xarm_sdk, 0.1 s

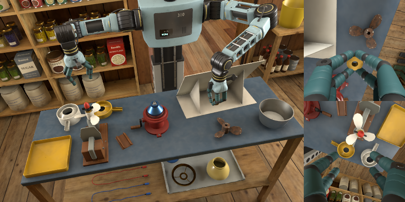R 335 -482 1157, 0 0 -100, 39 -92 0, 60, tips 18 -38 131, 19 38 131, -19 40 131, -19 -40 131. L 468 124 1005, 0 0 -100, 98 19 0, 0, tips 20 8 130, 19 -9 130, -19 -7 130, -19 10 130. Base. Camera 1227 -234 1783, -73 5 -68, 14 99 -8
right.set_servo_cartesian([335.4, -481.6, 1157.2, 179.9, 0.2, 22.6])
right.set_gripper_position(457)
right.move_thumb(18.3, -38.2, 131.2)
right.move_index(18.6, 38.1, 131.2)
right.move_middle(-18.6, 40.1, 131.1)
right.move_ring(-18.6, -40.0, 130.9)
left.set_servo_cartesian([467.9, 124.0, 1005.0, 179.7, 0.0, 101.0])
left.set_gripper_position(3)
left.move_thumb(19.9, 7.9, 129.9)
left.move_index(18.6, -8.6, 130.3)
left.move_middle(-18.6, -7.3, 130.3)
left.move_ring(-18.6, 10.0, 130.2)
base.move(0.0, 0.0, 0.0)

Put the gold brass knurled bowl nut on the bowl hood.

right.set_servo_cartesian([335.3, -481.9, 1157.2, 179.9, 0.2, 22.6])
right.set_gripper_position(459)
right.move_thumb(18.3, -38.0, 131.1)
right.move_index(18.6, 38.4, 131.3)
right.move_middle(-18.6, 39.8, 131.0)
right.move_ring(-18.6, -40.0, 130.8)
left.set_servo_cartesian([454.0, 58.3, 1052.2, 179.8, 0.0, 116.2])
left.set_gripper_position(0)
left.move_thumb(18.7, -2.1, 125.2)
left.move_index(18.6, 9.0, 121.4)
left.move_middle(-18.6, 10.2, 120.6)
left.move_ring(-18.6, -7.6, 121.4)
base.move(0.2, 0.0, 0.0)
